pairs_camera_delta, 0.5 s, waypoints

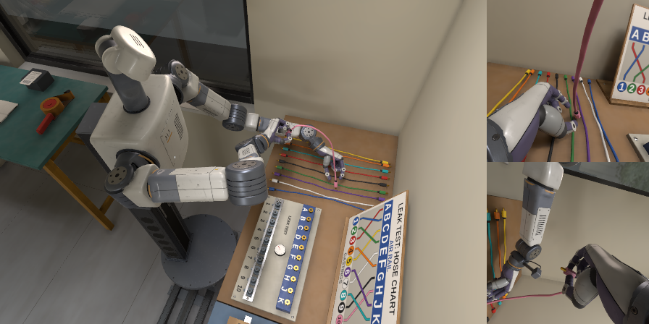R 184 -109 1208, 94 7 34, -8 -90 42, 0, tips 15 37 103, 18 59 109, 6 45 62, -10 43 56, -22 42 50. L 391 64 1370, 7 99 7, -98 6 17, 17, tips 15 -25 125, 15 -69 126, 7 -44 74, -10 -40 66, -21 -39 59. Base. Camera 1203, -8 -58 -81

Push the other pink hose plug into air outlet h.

R: position x=+0 y=+0 z=-1 grip=+1 thumb thumb_x=+2 thumb_y=+9 thumb_z=-4 index index_x=+2 index_y=-13 index_z=-8 middle middle_x=+0 middle_y=+0 middle_z=+0 ring ring_x=+0 ring_y=+1 ring_z=-1 little little_x=+1 little_y=-1 little_z=+0 | L: position x=-2 y=+9 z=-11 grip=-1 thumb thumb_x=+0 thumb_y=+0 thumb_z=+0 index index_x=+0 index_y=+0 index_z=+0 middle middle_x=+0 middle_y=+0 middle_z=+0 ring ring_x=+0 ring_y=+0 ring_z=+0 little little_x=+0 little_y=+0 little_z=+0 | base forward=+0 left=+0 turn_left=+0.0
